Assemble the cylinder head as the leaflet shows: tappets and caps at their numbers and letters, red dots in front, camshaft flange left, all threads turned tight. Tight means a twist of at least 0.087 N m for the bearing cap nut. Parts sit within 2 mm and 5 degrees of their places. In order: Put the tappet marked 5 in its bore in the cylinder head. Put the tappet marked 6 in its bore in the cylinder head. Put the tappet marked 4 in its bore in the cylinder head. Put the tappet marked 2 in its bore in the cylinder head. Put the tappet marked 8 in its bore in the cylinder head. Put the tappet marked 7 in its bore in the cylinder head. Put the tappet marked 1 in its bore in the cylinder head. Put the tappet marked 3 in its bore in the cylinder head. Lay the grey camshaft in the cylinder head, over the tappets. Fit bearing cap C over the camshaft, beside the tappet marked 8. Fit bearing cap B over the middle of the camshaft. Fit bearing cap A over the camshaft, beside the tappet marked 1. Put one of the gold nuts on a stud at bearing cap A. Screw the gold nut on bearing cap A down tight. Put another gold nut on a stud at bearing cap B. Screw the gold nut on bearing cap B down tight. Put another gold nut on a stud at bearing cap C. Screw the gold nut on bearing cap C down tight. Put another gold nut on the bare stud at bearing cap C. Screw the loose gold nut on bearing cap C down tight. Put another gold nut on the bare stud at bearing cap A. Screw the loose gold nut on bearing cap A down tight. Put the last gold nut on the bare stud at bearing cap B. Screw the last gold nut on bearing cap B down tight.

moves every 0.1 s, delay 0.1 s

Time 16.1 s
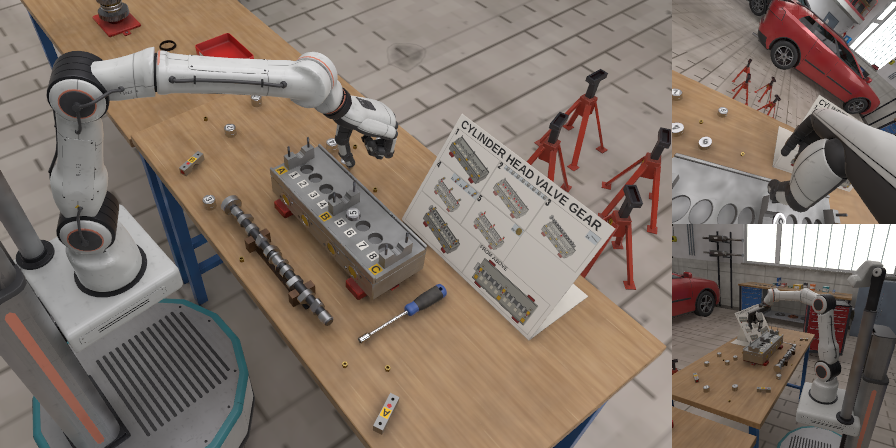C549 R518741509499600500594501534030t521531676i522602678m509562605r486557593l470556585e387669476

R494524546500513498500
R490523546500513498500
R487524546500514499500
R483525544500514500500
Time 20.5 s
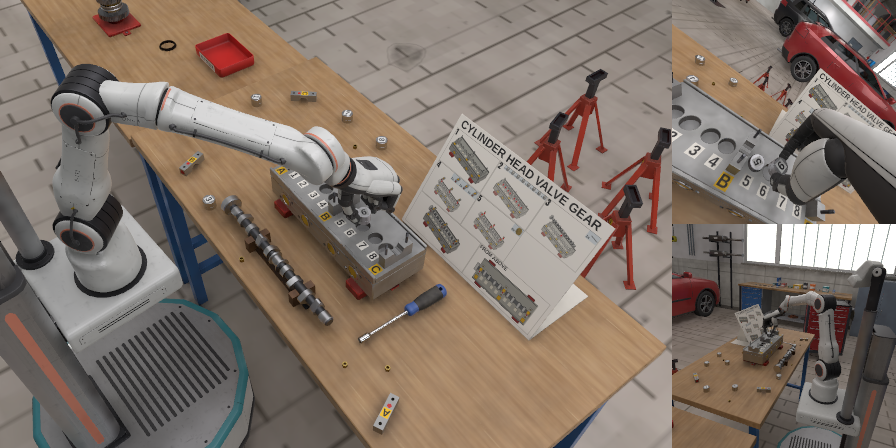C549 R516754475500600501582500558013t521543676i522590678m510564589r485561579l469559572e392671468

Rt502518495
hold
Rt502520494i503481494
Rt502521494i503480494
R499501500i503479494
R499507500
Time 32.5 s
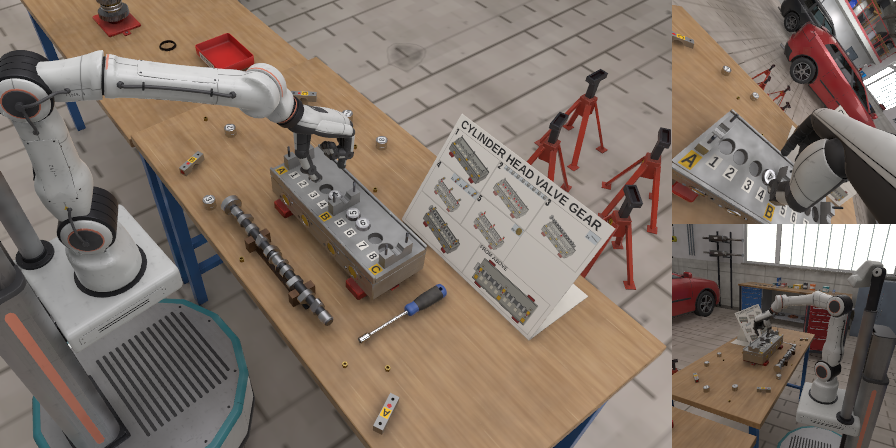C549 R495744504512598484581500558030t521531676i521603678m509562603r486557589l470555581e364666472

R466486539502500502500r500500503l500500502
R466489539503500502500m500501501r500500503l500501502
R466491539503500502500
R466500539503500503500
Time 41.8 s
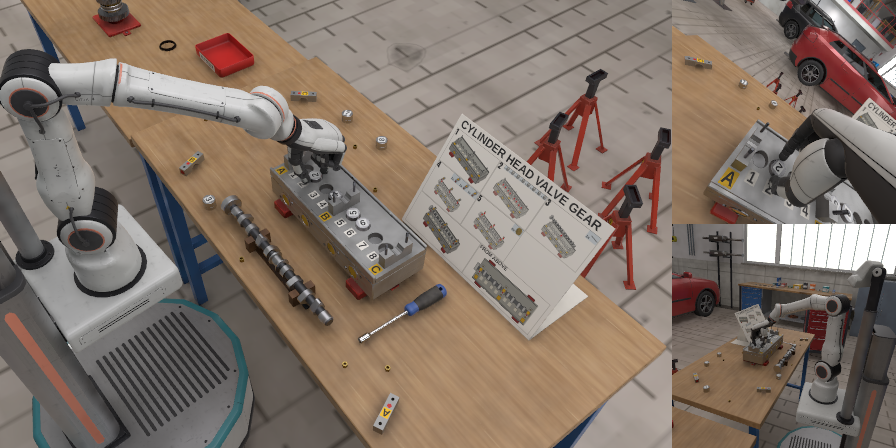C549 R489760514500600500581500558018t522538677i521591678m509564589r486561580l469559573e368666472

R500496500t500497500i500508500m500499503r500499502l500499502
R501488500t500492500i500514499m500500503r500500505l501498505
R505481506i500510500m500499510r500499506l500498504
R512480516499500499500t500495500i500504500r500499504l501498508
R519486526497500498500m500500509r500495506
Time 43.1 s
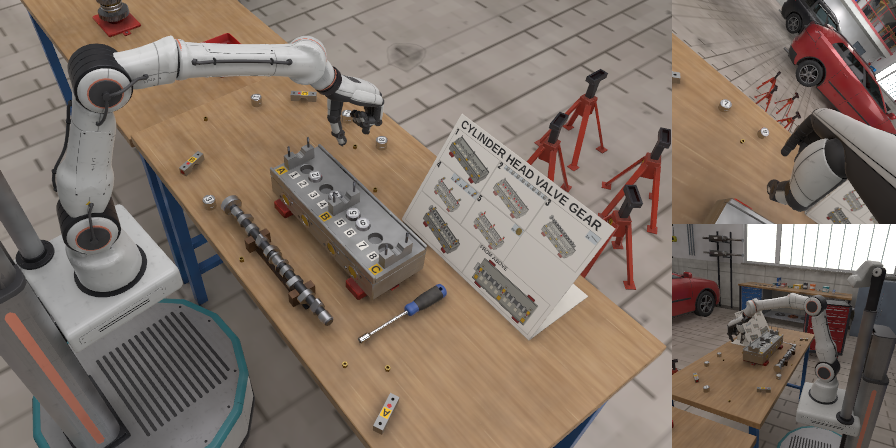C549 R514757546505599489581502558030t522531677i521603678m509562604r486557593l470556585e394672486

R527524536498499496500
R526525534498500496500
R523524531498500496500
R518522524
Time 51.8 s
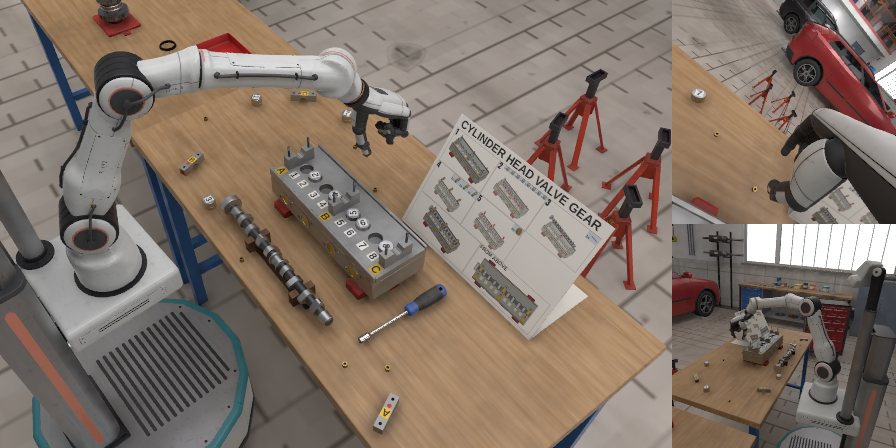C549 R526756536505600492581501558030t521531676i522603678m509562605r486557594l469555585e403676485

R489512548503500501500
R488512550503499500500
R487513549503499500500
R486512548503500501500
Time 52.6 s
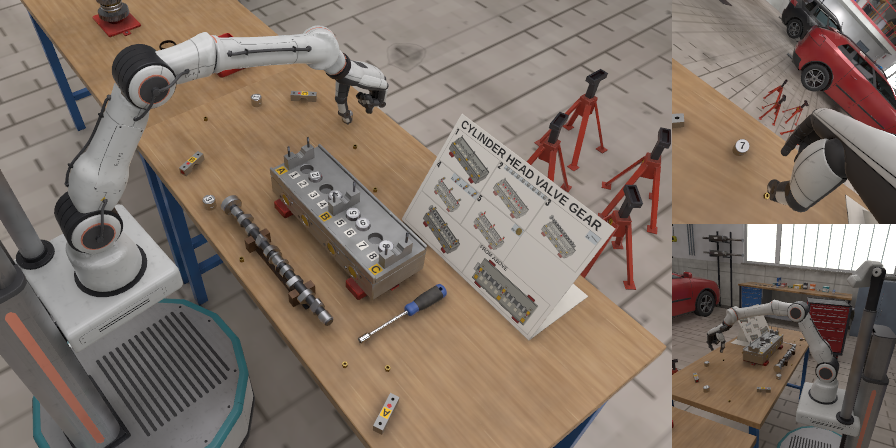C549 R515768581501600497581501558030t521531676i522603678m509562605r486557594l469555585e407683501

R486515534502500500500
R491514521502500500500
R495511510
R499505502
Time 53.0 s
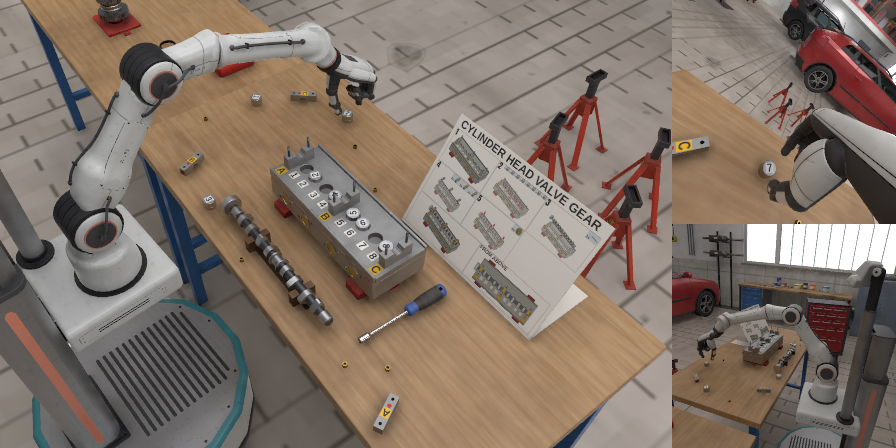C549 R509775596500600499581501558030t521531676i522603678m509562605r486557594l469555585e408686508

hold
hold
hold
hold
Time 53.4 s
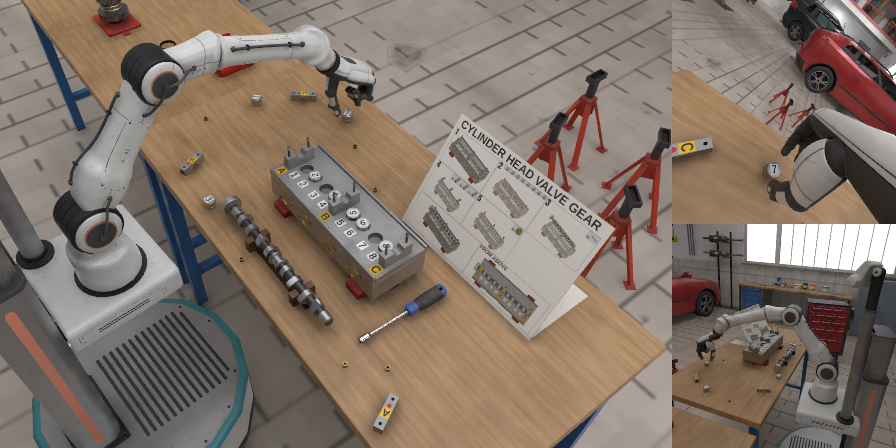C549 R509776597500600500581500558030t521531676i522603678m509562605r486557594l469555585e409687509

hold
R500498498
hold
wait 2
R499506500t500505500i499496500
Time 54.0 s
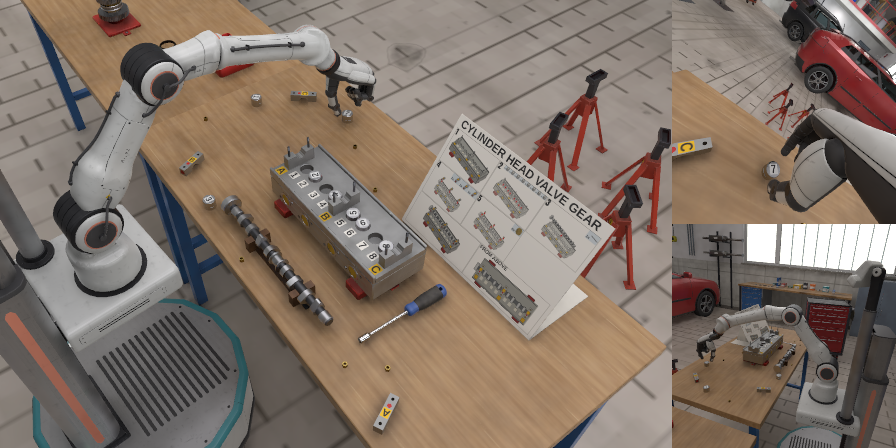C549 R509776597500600500581500558030t521531676i522603678m509562605r486557594l469555585e409687508

R499512500t500510500i500490500
R499515500t500511500i500489500
R499513500t500499500i500499500
R499507500t501508498i501492498m500500499r500500498l501500498
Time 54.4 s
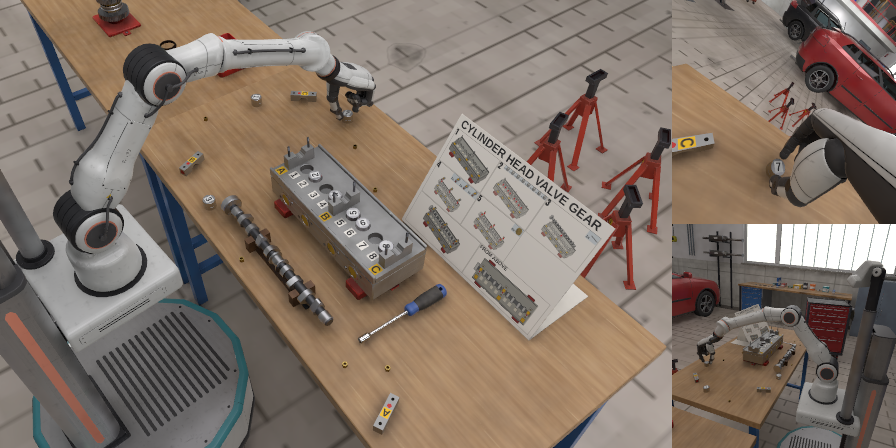C549 R509782597500600500581500558016t521540676i522593678m509562605r486557594l469555585e409688509

R500502499t502520494i503480494m500500496r500500496l501501496
R500499499t503534489i505467488r500500496
Rt503533489i505468488m500500495r500500496l501501496
R499497499m500500495r500500496l501501496
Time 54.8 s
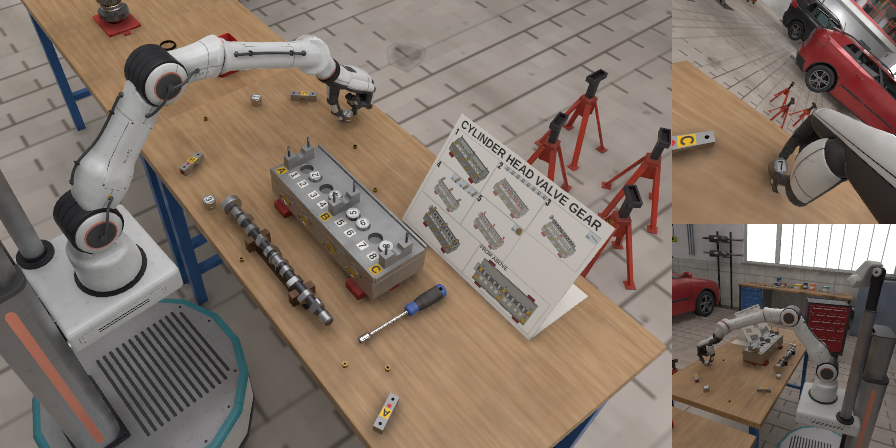C549 R509783597500600500581500558011t521543675i523590677m509562601r486557590l470556581e410688510

R500490497r500500496
R502482493m500500496r500501496l500501497
R507476480m500500496r499501496l500501497
R511475467
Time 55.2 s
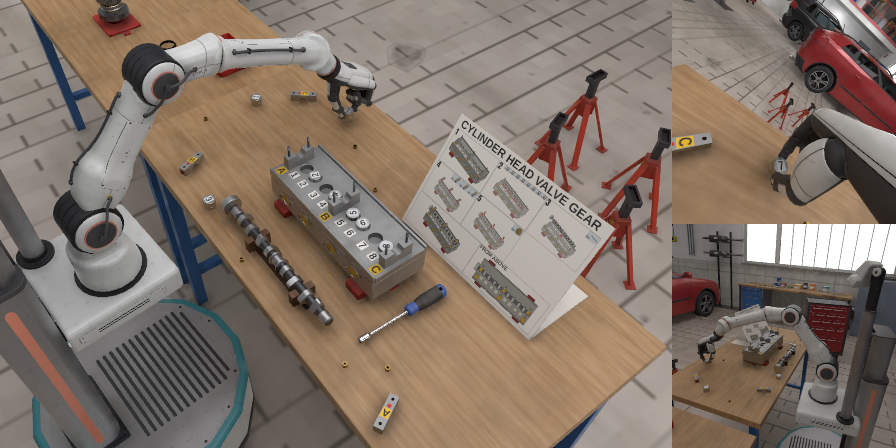C549 R510778595500600500581500558011t521544676i524590677m509562596r487557585l470557577e409687508

R514478458t504531489i503470489m500500496r499501496l500501497
R515480453t505531489m500501496l500501497
R513482452
R512482451t505529490i505472490m500502498r500502498
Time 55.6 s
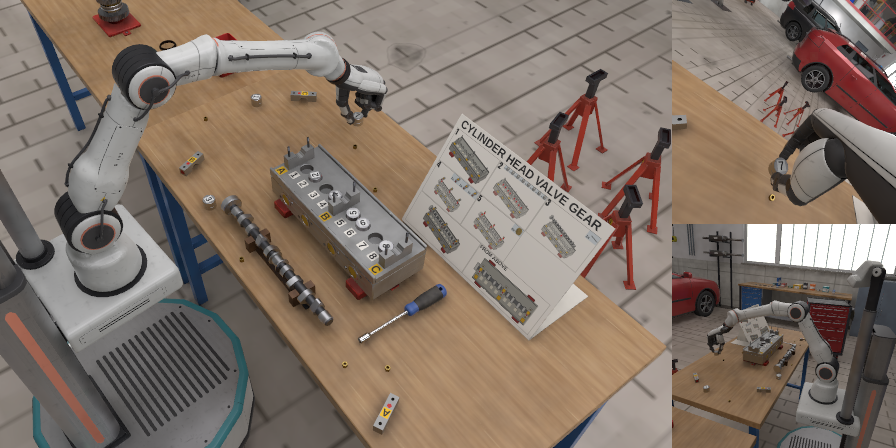C549 R516769576501600500581499558011t521544676i522590677m509563591r486558581l469559573e407682500

R511483451t504527491i505474491
R511482450t503526491i504475491m500501499r500502499
R510481450t503525492i503476492r499502499
R509481450
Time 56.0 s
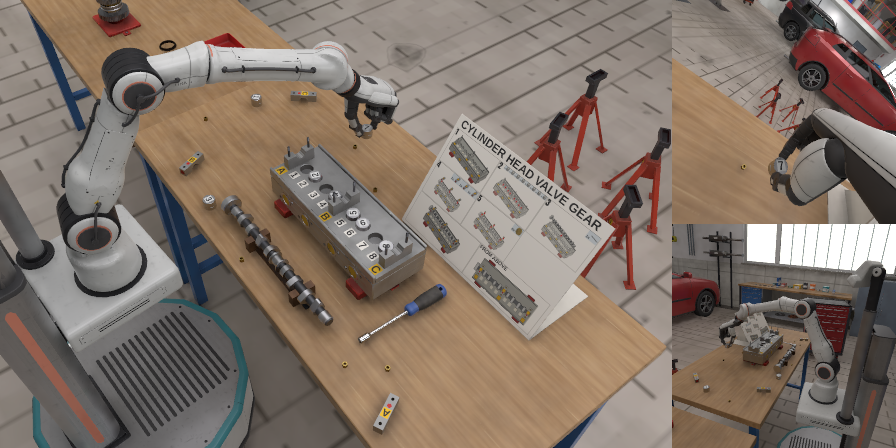C549 R521762555500600501581499558012t522543676i522590677m509564589r486560580l469559573e405678490

R507482450
R506482450t503524492i504477492
R504482451
R504481450
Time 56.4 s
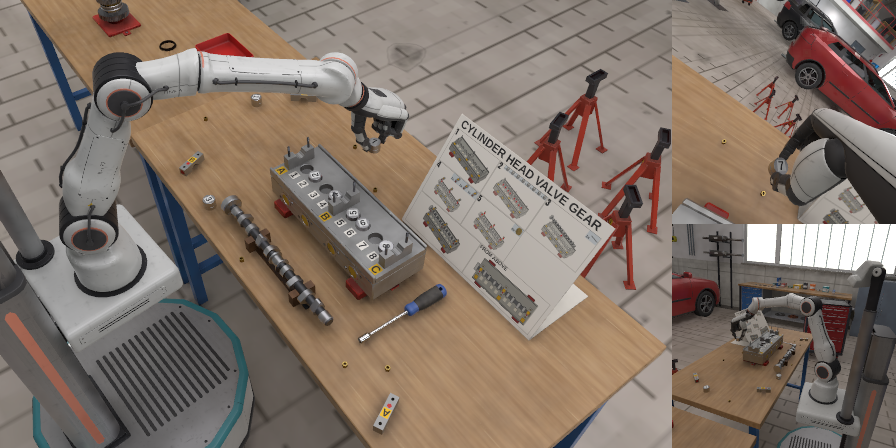C549 R525754533501600501581499559012t522544676i522590677m509564589r485561579l469559572e402675483

R503482450
R502483451
R500483449
R499485448
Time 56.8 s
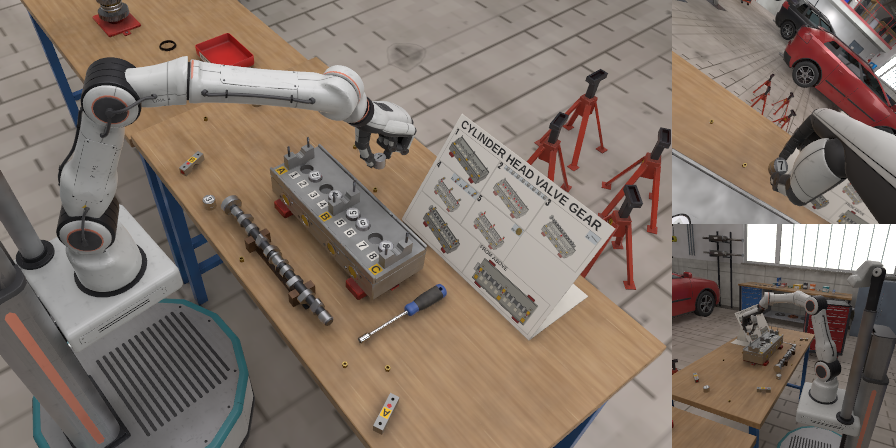C549 R526747511501600501581499559012t522544676i522590677m509564589r485561579l469559572e400673476

R498493450
R497501448
R496507449
R495509449
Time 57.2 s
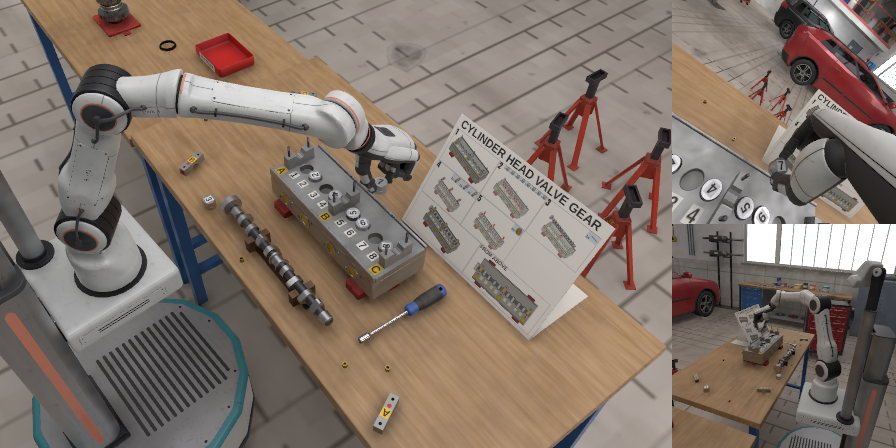C549 R525745488501600501581499559012t522544676i522590677m509564589r485561579l469559572e398673471

R494512453
R493515459
R495517472
R497516487
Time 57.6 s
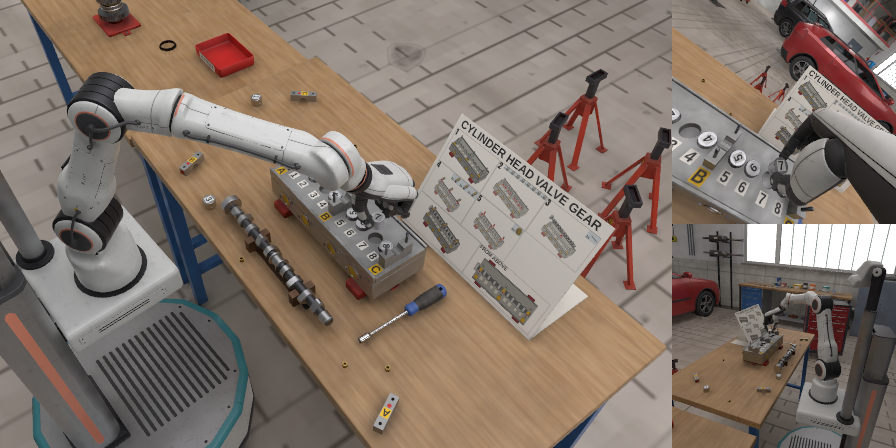C549 R523751468501600501581499558012t522544676i522590677m509564589r485561579l469559572e399673465

R498510496
hold
hold
hold
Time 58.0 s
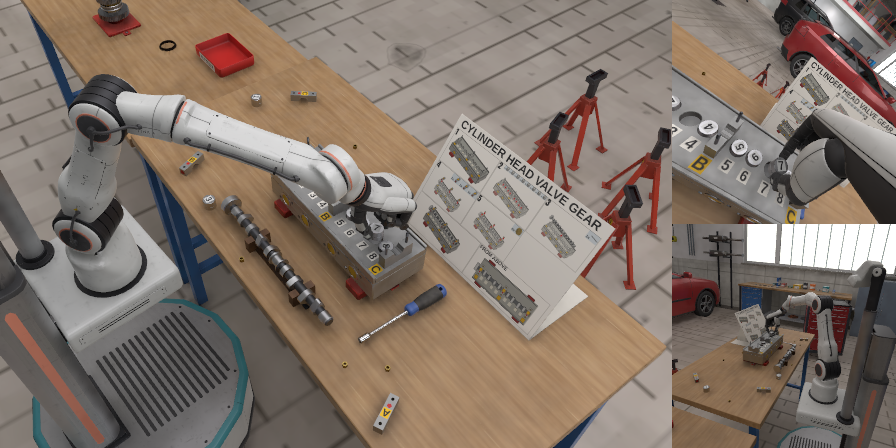C549 R523755466500600500581500558012t522544676i522590677m509564589r485561579l469559572e399674464

hold
hold
R499499501
R498499502
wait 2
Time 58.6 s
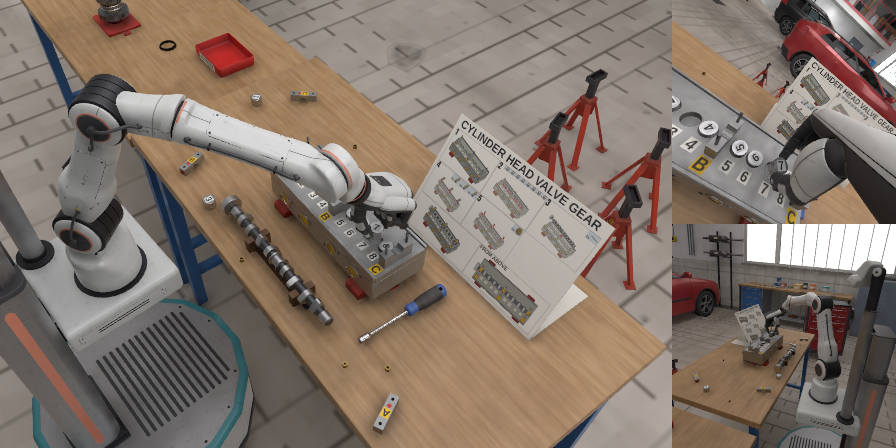C549 R523755466500600500581500558012t522544676i522590677m509564589r485561579l469559572e399673465

hold
R499504500
R499510500
R499511500
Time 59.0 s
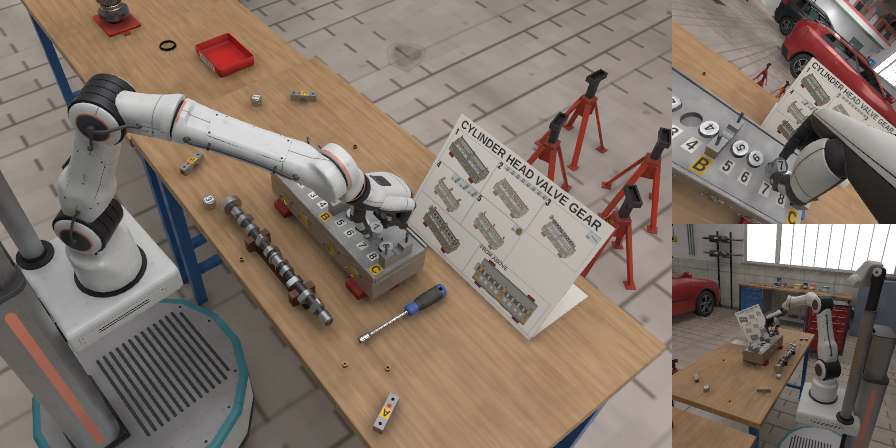C549 R523756467500600500581500558012t522544676i522590677m509564589r485561579l469559572e399673465

R499508500
R499504500
hold
hold
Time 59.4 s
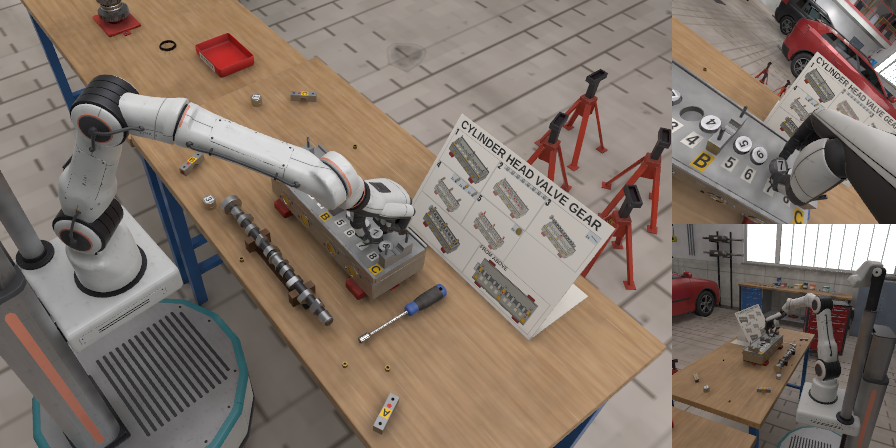C549 R523760467500600500581500558012t522544676i522590677m509564589r485561579l469559572e400674464

Rt502518495i503482495
Rt501506499i501494499
Rt500499500i500501500l500500501
Rt500499500i500501500l500500501
Rt500499500i500502500l501500500
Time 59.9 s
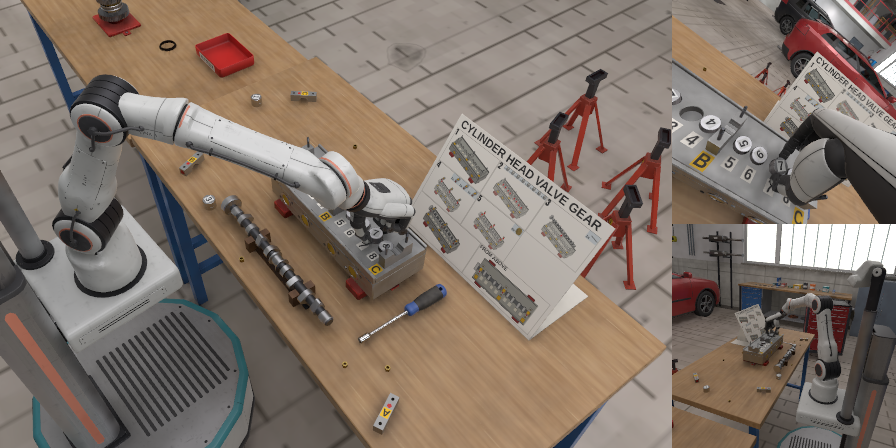C549 R523760467500600500581500558015t522542676i522592678m509564589r485561579l469559573e400674464

Rl501500500
R499498501t500498500i500502500
R499490501t500491500i499508500m500499505r500499502l500499502
R497480504t500490500m500499508r500500506l502496505
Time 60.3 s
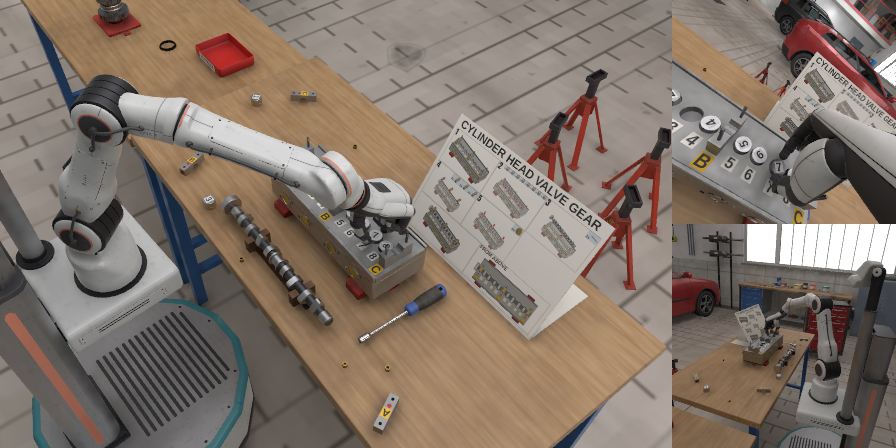C549 R523759467500600500581500558017t521541676i522594678m509564589r485561579l469559573e400674464

R492471514i499506500m500499508r500498505l501499506
R486467525i500503500m500500509r501497509l501499504
R481467534m500501505r500499505l500500502
R478472540m500500503r500501505l500500502
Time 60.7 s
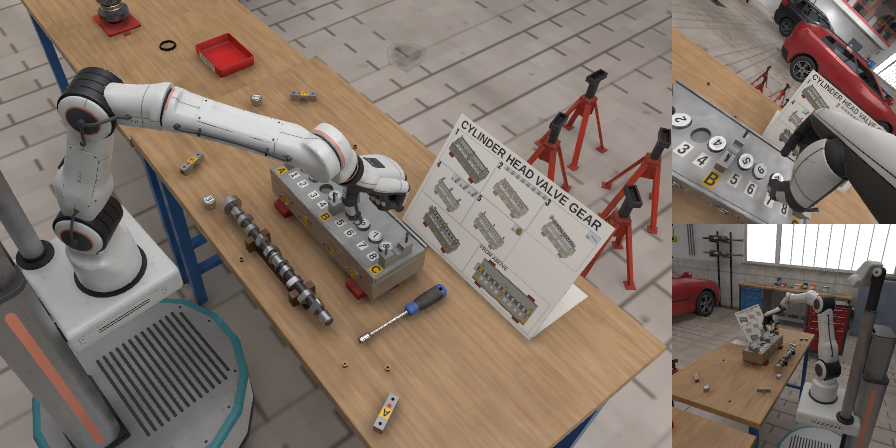C549 R519747474501600500581500558029t521532676i521602678m509563600r486558588l469557579e395671467

R476477544m499500503r500500503l500500502
R475482545r500500503l501500502
R474489547r500499502l501500502
R475496547m500499502r500499502l501500502
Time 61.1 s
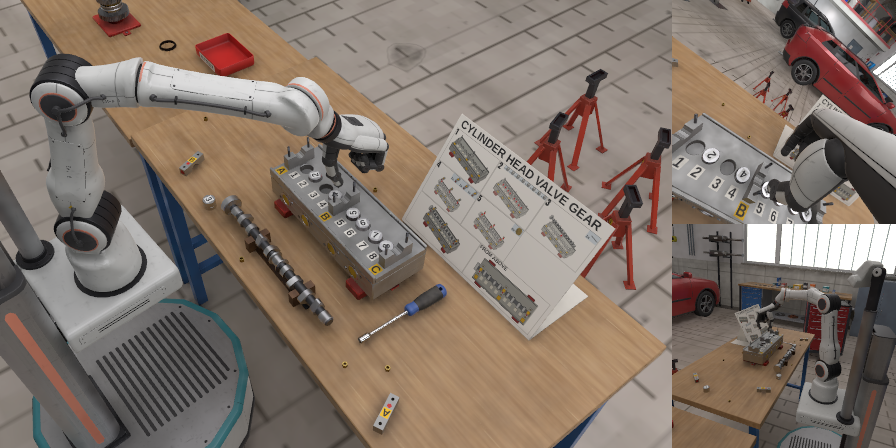C549 R508738494501600500581500558030t521531676i522602678m508563603r486558592l469556581e382668471

R474499549l500500502
R474499548m500499502
R474499547m500500501l501499502
R474500548
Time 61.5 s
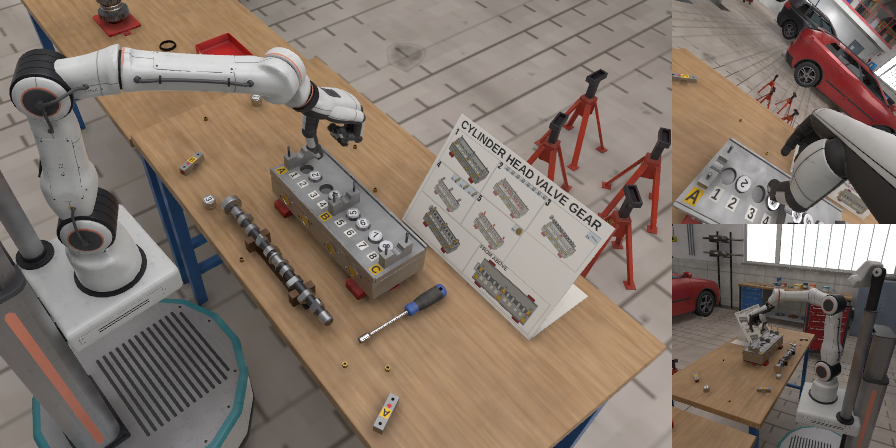C549 R497738515500600499581500558029t521531676i522602678m509561605r486557594l469556583e372667473

R475500547
R474502548
R474506546
R474512546
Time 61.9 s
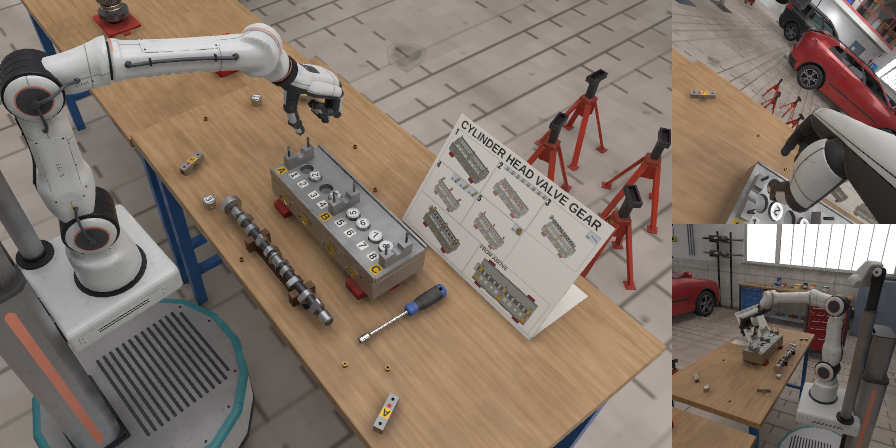C549 R486738536500600499581500558029t521531676i522602678m509561605r486557594l470555584e367666473

R476516545
R476519545
R476519544
R476519543
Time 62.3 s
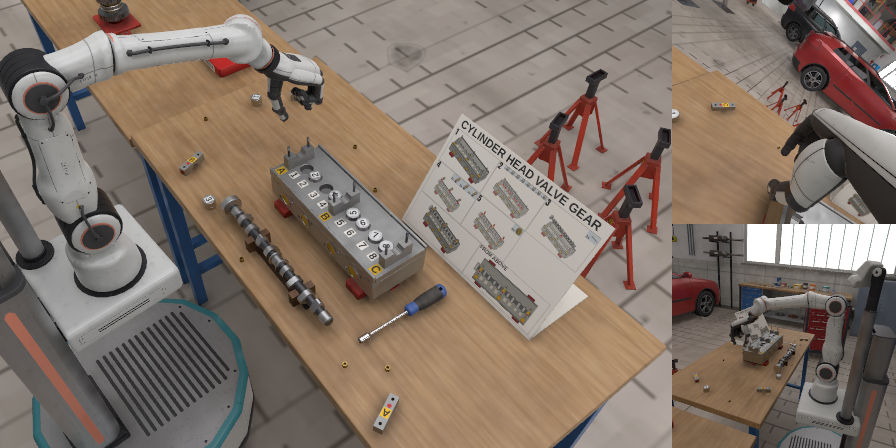C549 R475746556500600499581500558029t521531676i522602678m509561605r486557594l470555584e367666474

R476520544
R476519543
R476519543
R476519544
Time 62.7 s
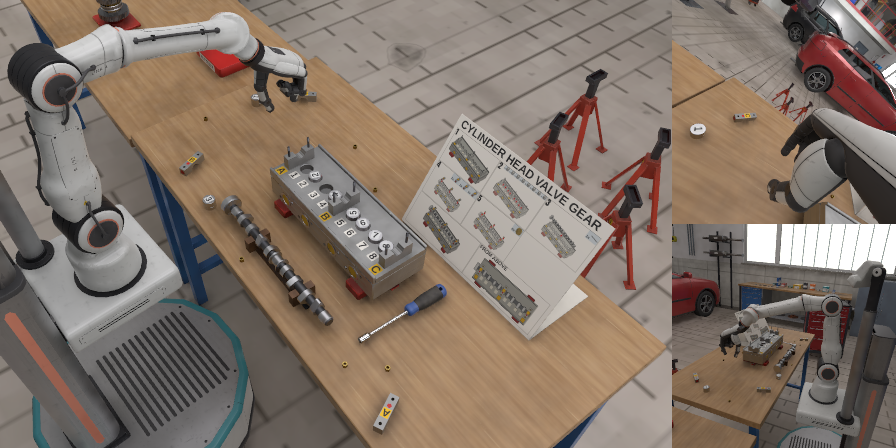C549 R464755576500600499581501558029t521531676i522602678m509561605r486557594l470555584e371667478

R476519544
R476519544
R476519544
R476519544
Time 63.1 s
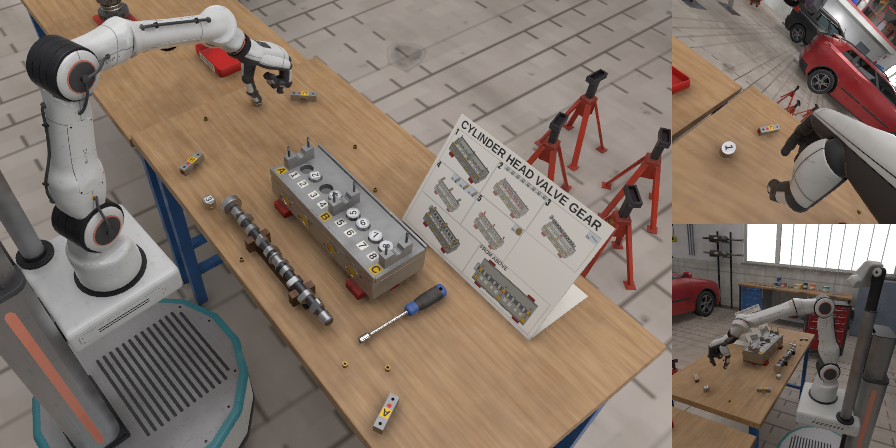C549 R454764596500600499581501558029t521531676i522602678m509561605r486557594l470555584e376668488

R478519541
R480519536
R485519526
R493516513
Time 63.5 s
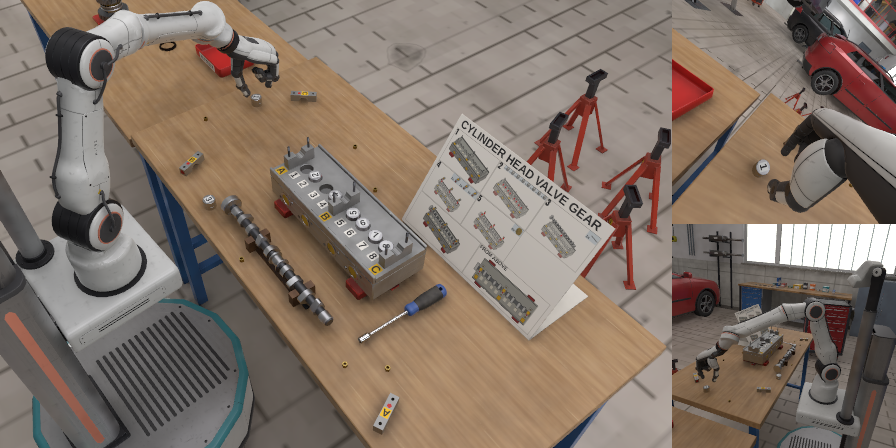C549 R444773614500600499581501558029t521531676i522602678m509561605r486557594l470555584e379672501

R498509504
hold
hold
hold
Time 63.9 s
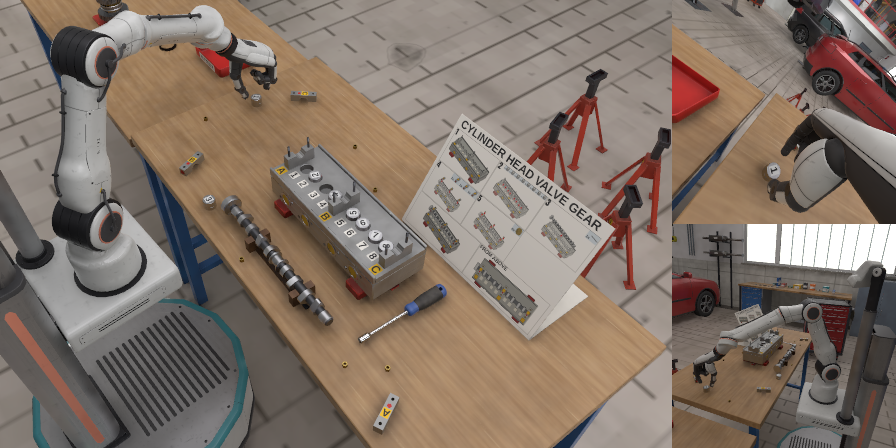C549 R443776616500600500581500558029t521531676i522602678m509561605r486557594l470555584e380674505

R500499499
hold
R500499498
R501499497
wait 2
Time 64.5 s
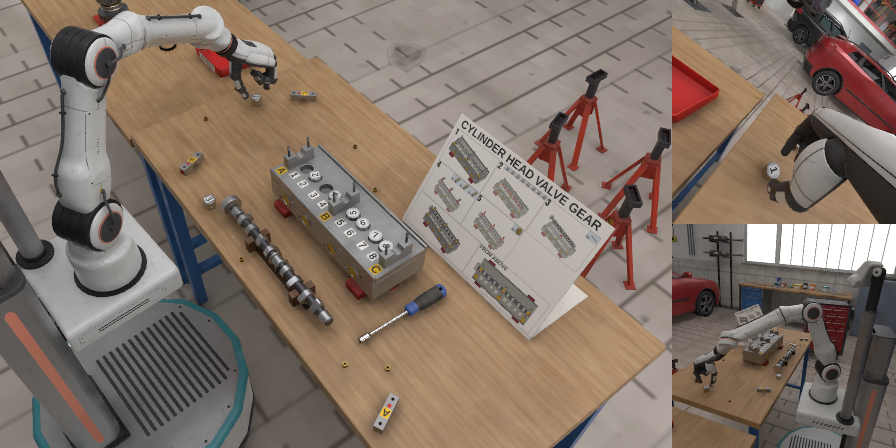C549 R443776616500600500581500558029t521531676i522602678m509561605r486557594l470555584e380674505

hold
R499505499t500504500i500496500
R499512499t500510500i500490500
R499516499i500489500
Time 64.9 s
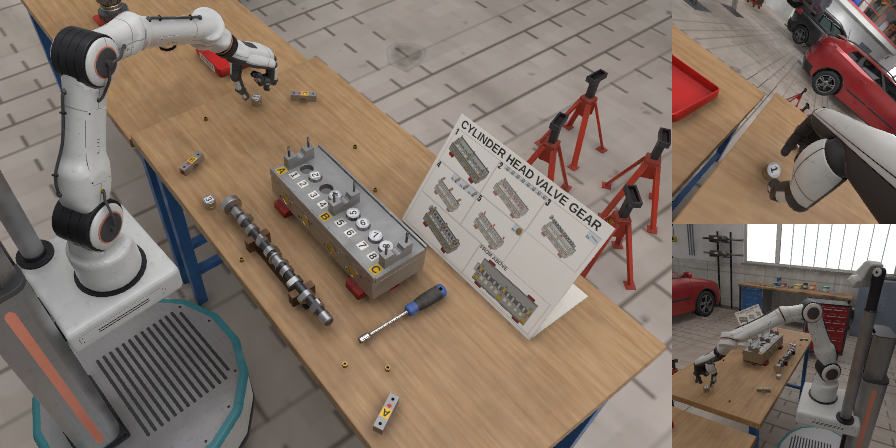C549 R443778616500600500581500558027t522533676i522601678m509561605r486557594l470555584e380674505

R499513499t500509500i500490500
R499508499t500506499i500493498m500500499r500500499l500500499
R499502499t501518495i502482494m500500496r500500496l500501497
Rt503530490i505470489m500500495l501500496
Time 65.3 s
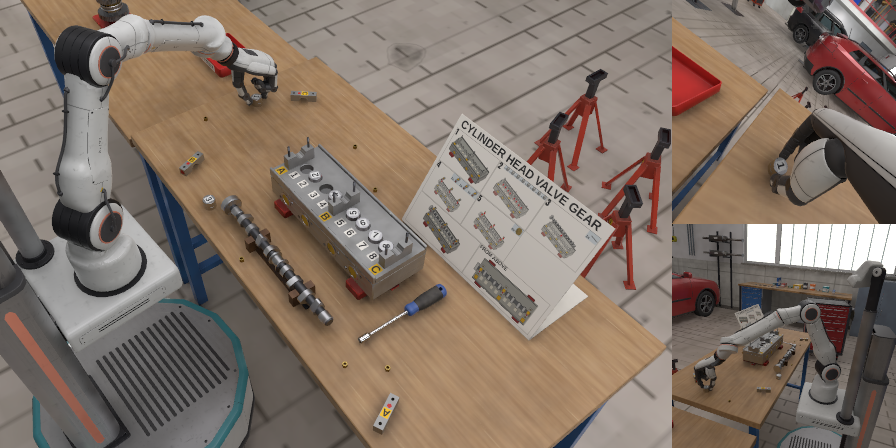C549 R443783616500600500581500558013t521542676i522591677m509562605r486557593l470555584e381675507

Rt504533488i506468488m500500495r500500496l501501496
R500497499t504533488i506467487m500500495r500500496l501501496
R501490497m500500496r500500496
R502481494m500500496r500501496l500501497
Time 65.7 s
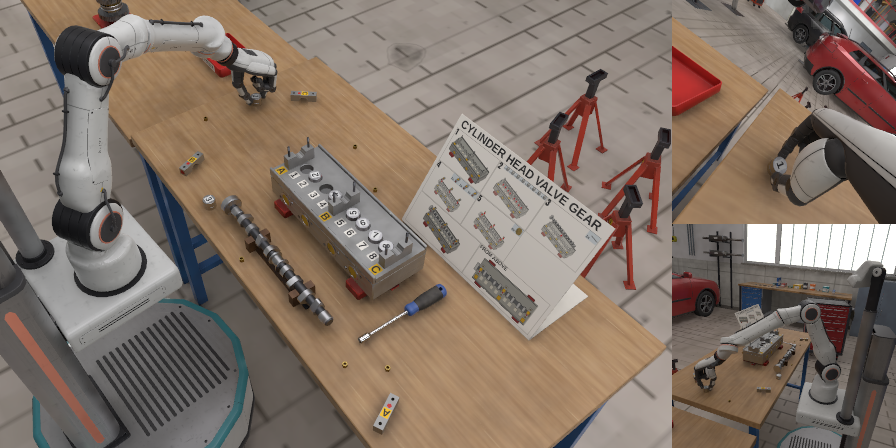C549 R443783616500600500581500558011t521544675i526590677m509562598r486557588l470557579e381675507

R507474483m500500496r500501496l500501497
R512472471
R516473462t505532489i502468488m500500496r500501496l500501497
R517476458t505531489m500501496l500501497
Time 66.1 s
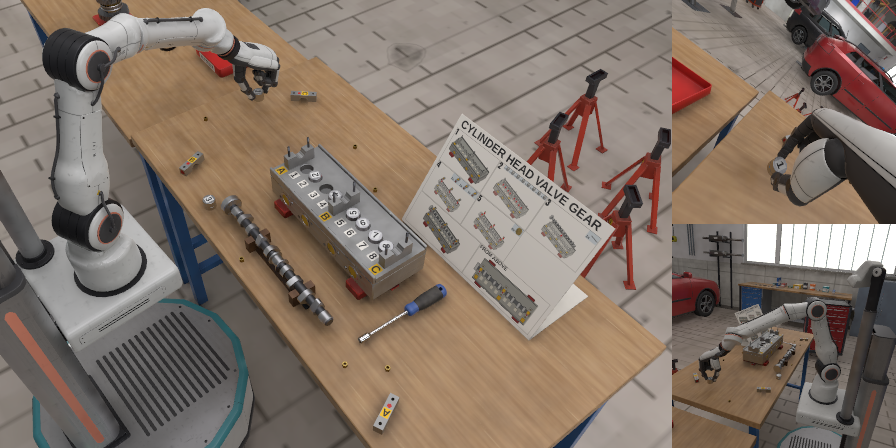C549 R446772607500600500581500558010t521544675i526590677m509562594r486558584l470558575e379672499

R518477456
R519477455t505529490i501470489m500502498r499502498
R519477454t505527491i501473490
R518478455t505526492i502474491m500501499
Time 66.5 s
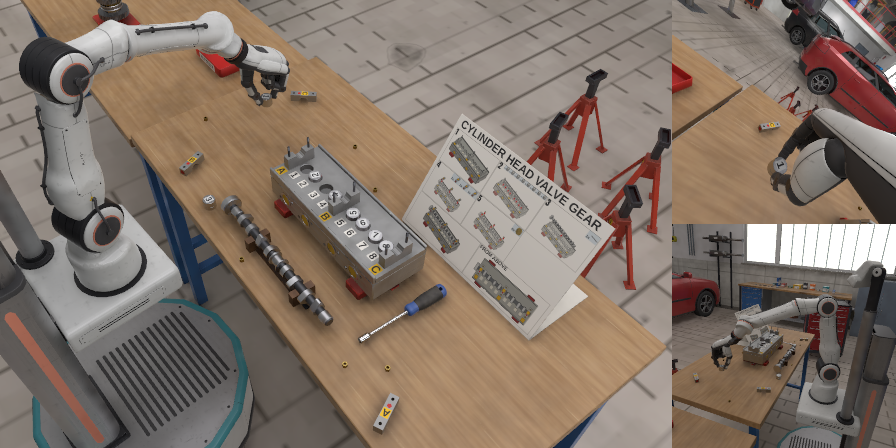C549 R455762588500600501581499558012t522544676i522590677m509563590r486559580l469559573e374668485

R519477455t504523493i504477492r500502499
R519477456t503521493i504479493
R519477455t501520494i503480494
R518478456
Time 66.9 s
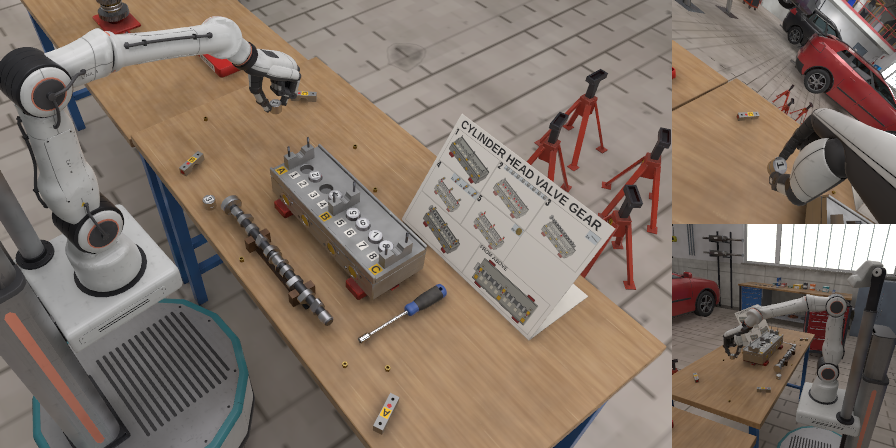C549 R463753569500600501581499558012t524543676i522590678m509564589r486561580l469559572e368666475

R519477455
R519477456
R519477456
R519478455t501519495i503481494
